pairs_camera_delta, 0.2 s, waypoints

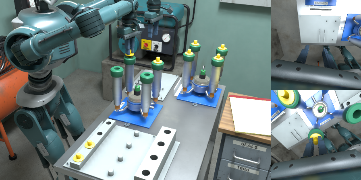R -26 -177 1353, 0 87 49, -66 37 -66, 14. L 91 -291 1545, -1 87 49, -56 40 -73, 42. Base. Camera 783, 2 -87 -49

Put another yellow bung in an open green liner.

R: position x=+0 y=+19 z=+9 rotation rx=-0.2 ry=-0.3 rz=+0.5 grip=-14 | L: position x=+2 y=+1 z=+0 rotation rx=+0.0 ry=-0.1 rz=+0.1 | base forward=+0 left=+0 turn_left=+0.0
